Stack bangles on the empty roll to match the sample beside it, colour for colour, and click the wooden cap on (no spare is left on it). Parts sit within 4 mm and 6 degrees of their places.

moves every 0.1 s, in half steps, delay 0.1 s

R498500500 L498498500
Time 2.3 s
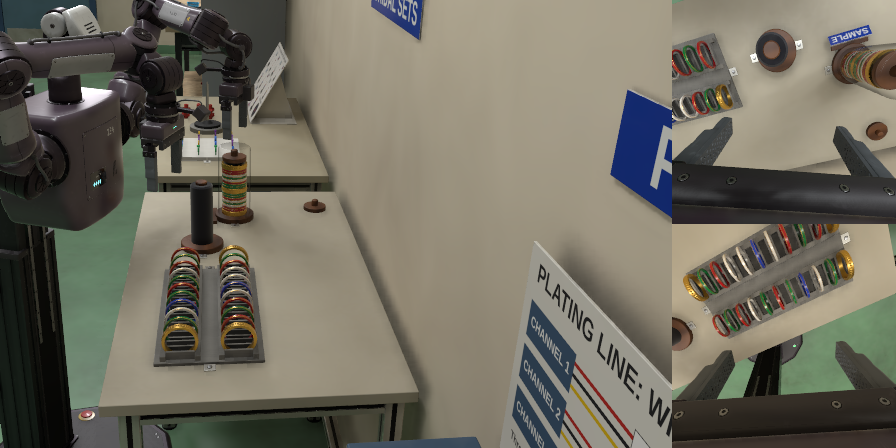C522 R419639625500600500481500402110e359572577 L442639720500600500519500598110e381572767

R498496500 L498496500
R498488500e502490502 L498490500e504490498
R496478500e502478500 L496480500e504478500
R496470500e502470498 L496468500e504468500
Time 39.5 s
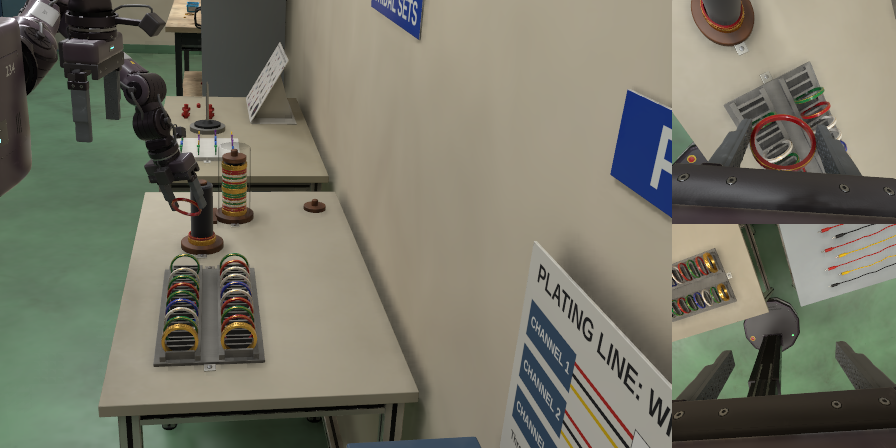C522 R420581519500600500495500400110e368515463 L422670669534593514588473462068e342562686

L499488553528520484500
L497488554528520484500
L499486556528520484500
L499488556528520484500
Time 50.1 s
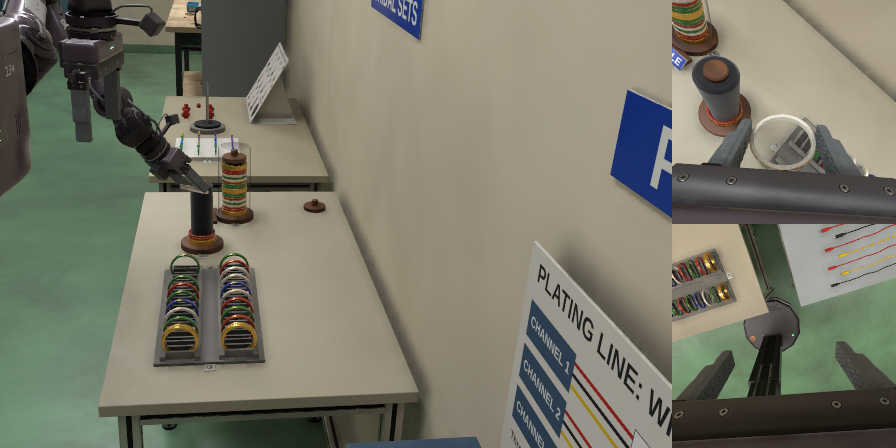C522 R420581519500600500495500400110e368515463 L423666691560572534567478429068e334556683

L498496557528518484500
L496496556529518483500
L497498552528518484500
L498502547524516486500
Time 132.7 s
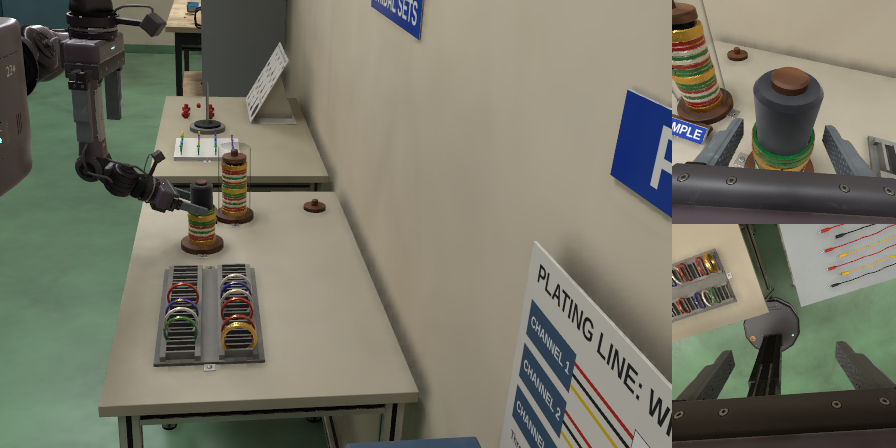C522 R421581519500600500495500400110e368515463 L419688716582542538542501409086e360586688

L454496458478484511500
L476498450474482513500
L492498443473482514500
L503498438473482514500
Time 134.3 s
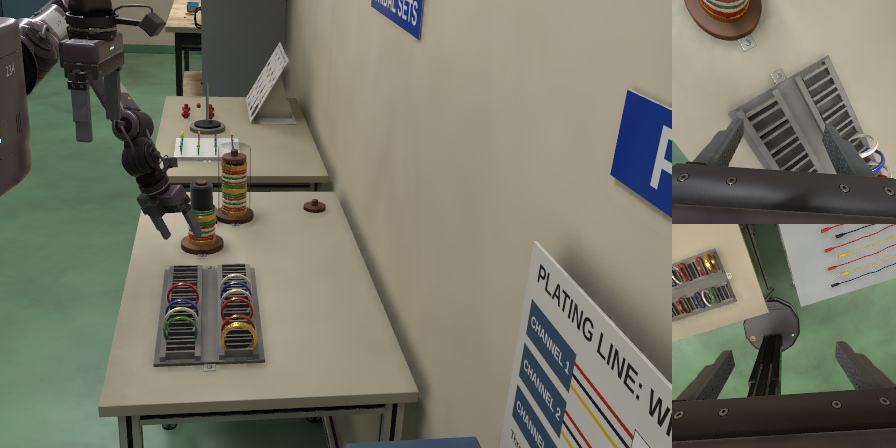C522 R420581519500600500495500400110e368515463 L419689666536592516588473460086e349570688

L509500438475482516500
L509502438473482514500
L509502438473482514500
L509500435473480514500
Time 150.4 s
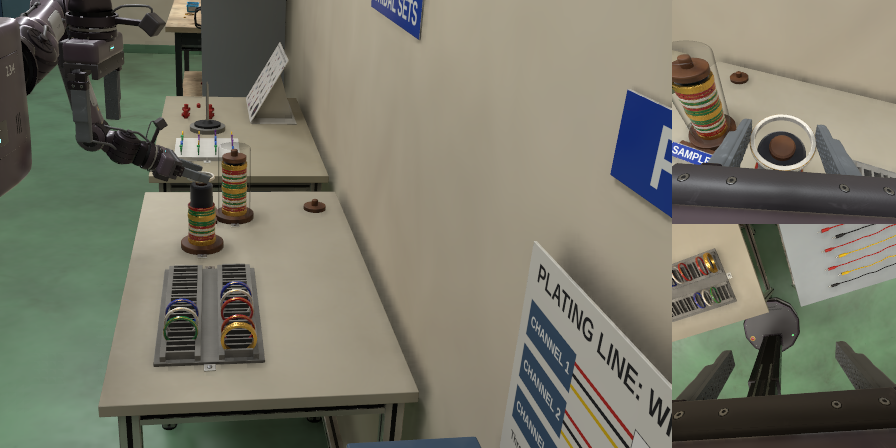C522 R420581519500600500495500400110e368515463 L423667718583541538541500409068e345567688

L498508499502500501500
L498520499
L498530499
L498538499
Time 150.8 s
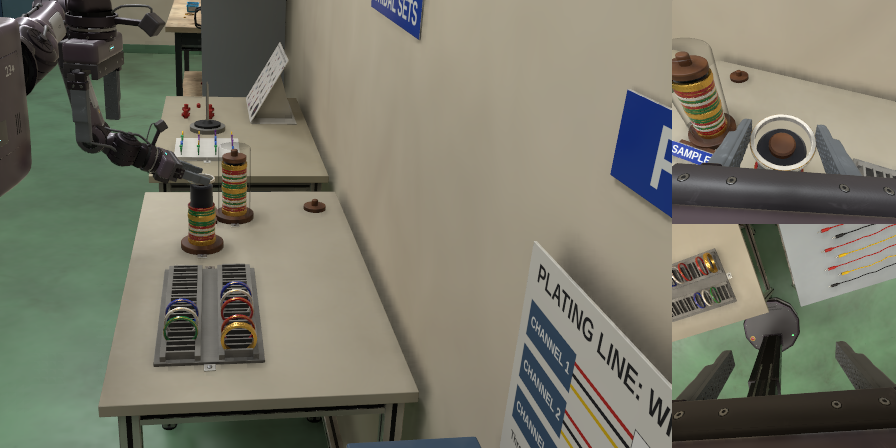C522 R420581519500600500495500400110e368515463 L423670718583541538541500409068e347569688

L498546499
L497552497
L497546497
L497534497500500500518
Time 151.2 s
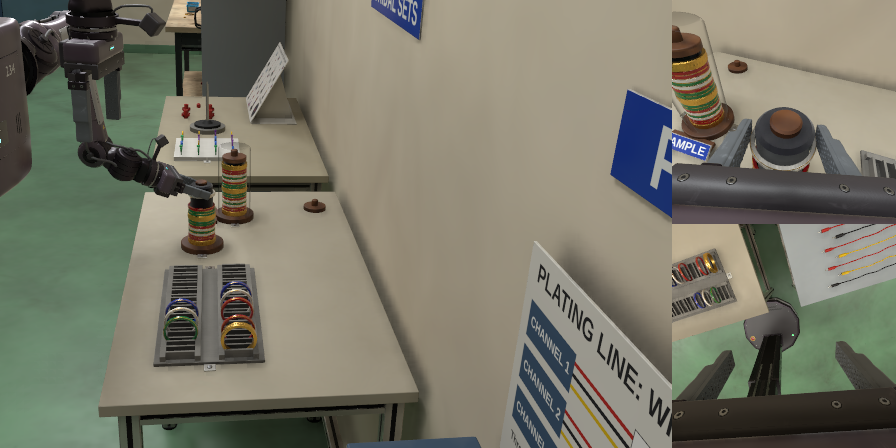C522 R420581519500600500495500400110e368515463 L423680718583541538541500409068e355578689

L497516497
L497502497
hold
hold
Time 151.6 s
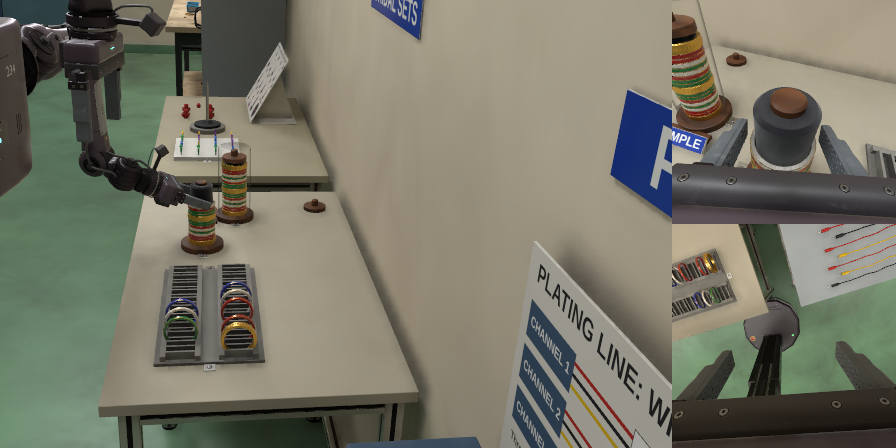C522 R420581519500600500495500400110e368515463 L423685718583541537541500409085e359582689

hold
hold
hold
L468498485499498502500
L441498471496496502500
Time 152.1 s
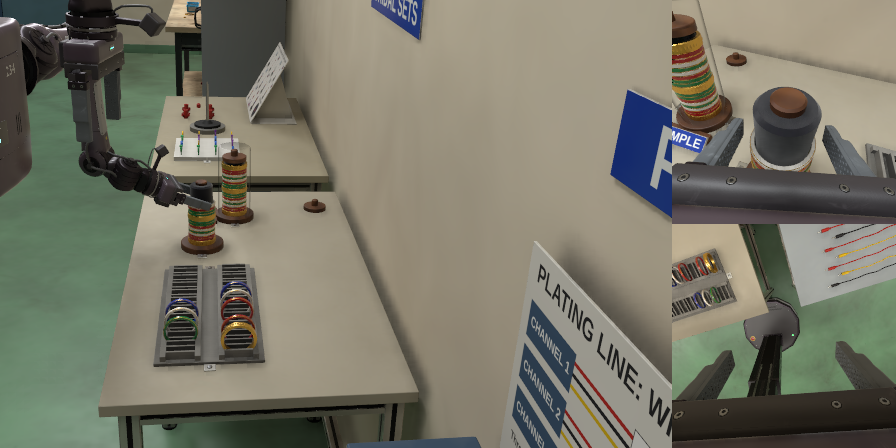C522 R420581519500600500495500400110e368515463 L422685717583541538541500409086e359582689

L437500454488492506500
L452500438478486511500
Re502498504 L478500426474482513500e482458501
L501502419473482514500
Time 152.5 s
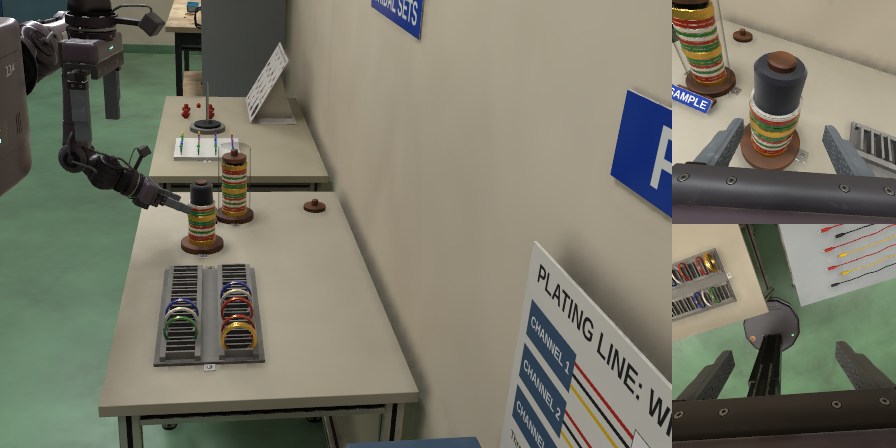C522 R420581519500600500495500400110e368515463 L411685706577551539549492413086e355577689

L511506416475482516500
L518504414473482514500
L515504414473482514500
L514502416473482514500
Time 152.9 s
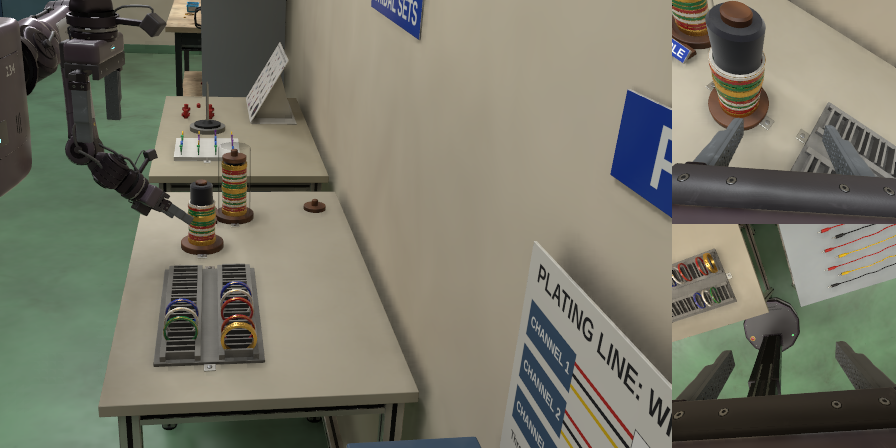C522 R421581519500600500495500400110e368515463 L414687688565567537562482424086e352571689

L514502416472482516500
L515502414472482516500
L515502414473482514500
L513502413473482514500
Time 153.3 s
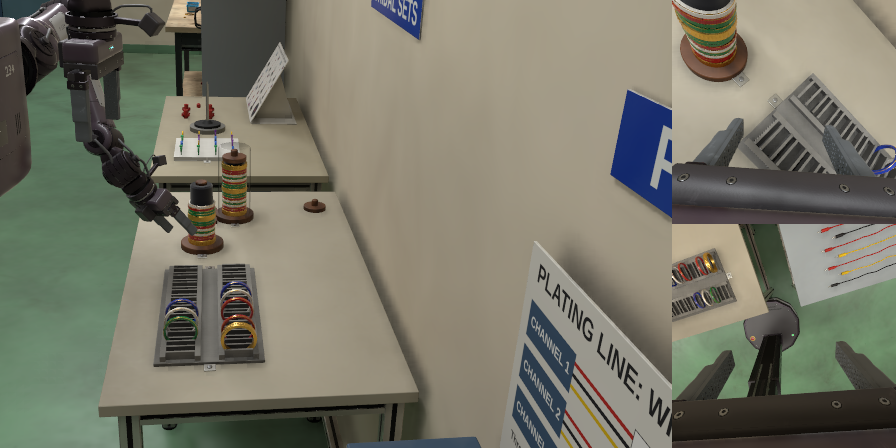C522 R420581519500600500495500400110e368515463 L417687669552580530575475438086e351569688

L512502415472480516500
L512502415472480516500
L512504418473482514500
L512504415475482516500
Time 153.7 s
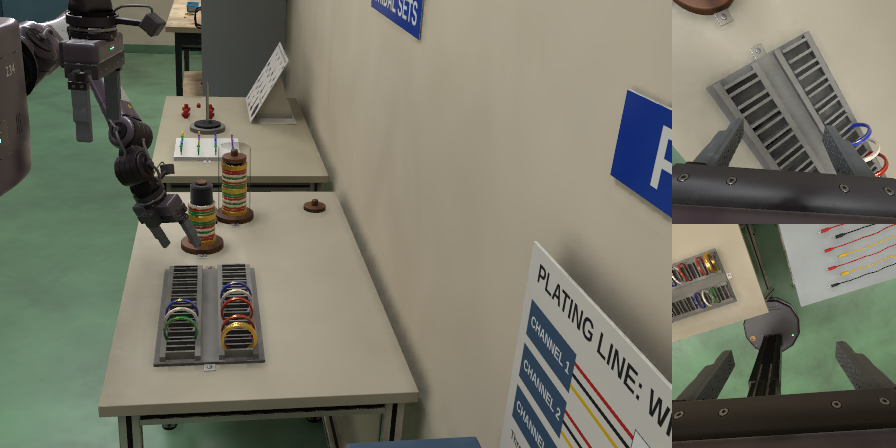C522 R420581519500600500495500400110e368515463 L421688651539590519585472455086e356575689

L512502415473480517500
L512502415473480517500
L510504414473482514500e563534482
L510502414473482514500
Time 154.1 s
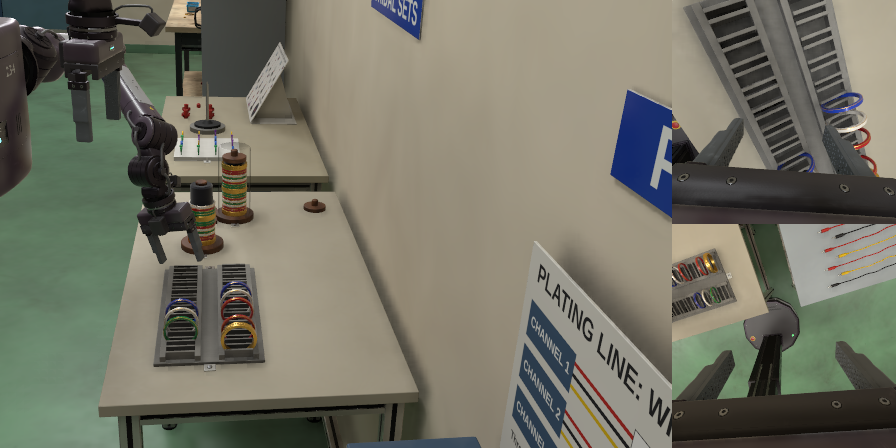C522 R420581519500600500495500400110e368515463 L424689632527596504593475474086e369585687

L513500413473482514500
L513502413473482514500
L513504413473480514500
L513506413473480514500
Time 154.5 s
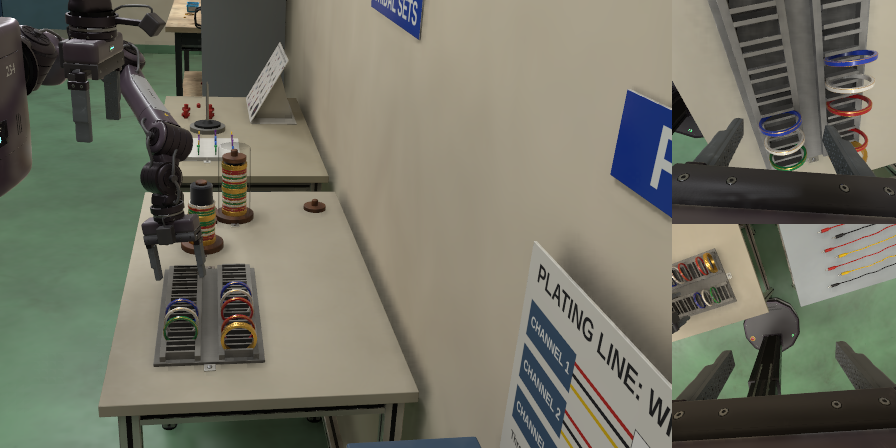C522 R420581519500600500495500400110e368515463 L428689613517598487598482492086e381592683

L512514418473482514500
L510524423473484514500
L508536439476484511500
L505548455480486509500e518526481
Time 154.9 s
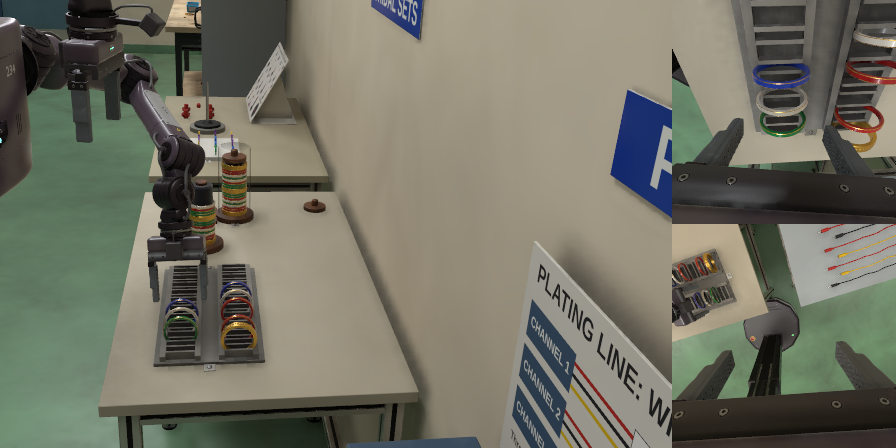C522 R420581519500600500495500400110e368515463 L431694596509595470599493508086e389599677

L502552476484488507500
L502548488488492506500
L497544495
L498536496
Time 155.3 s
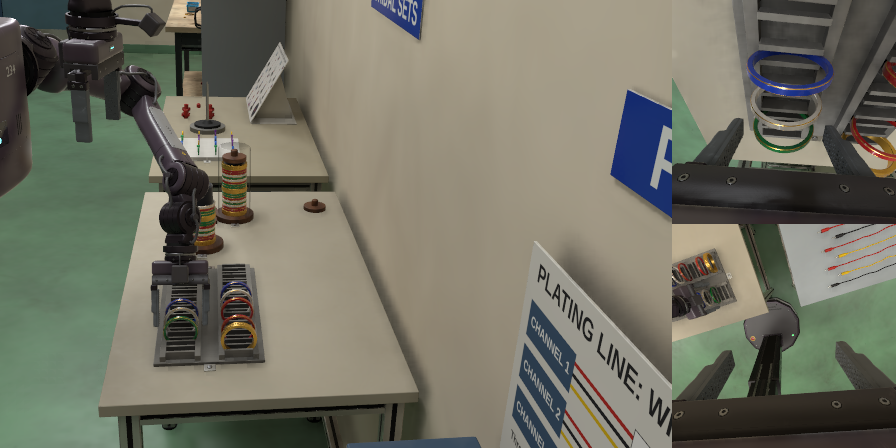C522 R420581519500600500495500400110e368515463 L432705591506591460599501516086e391604674

L500520497
hold
hold
hold
L497498500
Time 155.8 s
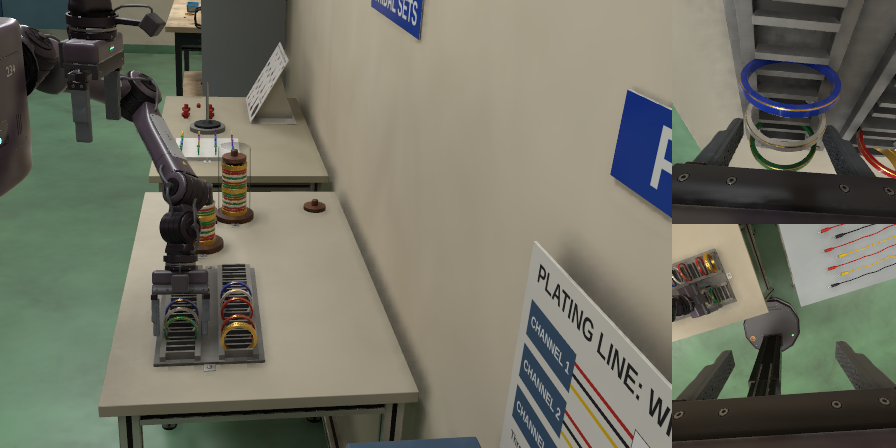C522 R420581519500600500495500400110e368515463 L432709591506591460599500516086e392607672

hold
hold
hold
L497498500500500500476
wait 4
